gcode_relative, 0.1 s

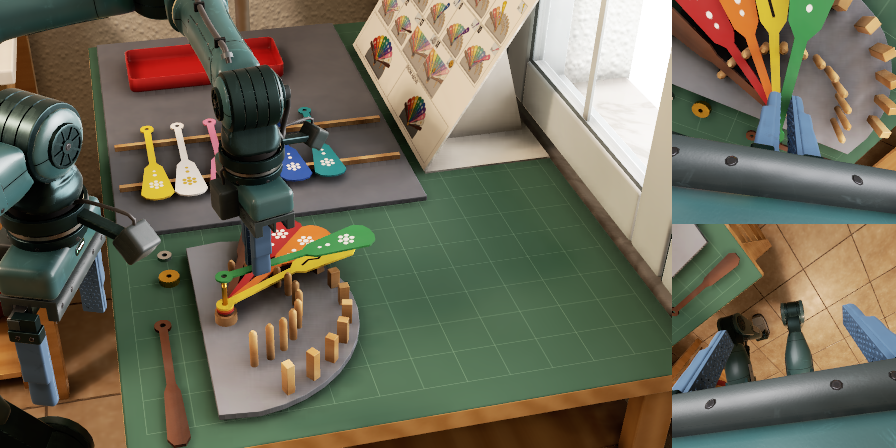R 386 -158 196, 0 0 -100, 0 -100 0, 110. L 485 129 84, 0 1 -100, 58 -81 -1, 9. Base. Camera 715 -800 808, -12 81 -58, 99 15 0

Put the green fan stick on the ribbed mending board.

T2 G91 G1 X0.7 Y7.3 Z9.3 A-0.1 B-0.1 C-2.0 S0.0
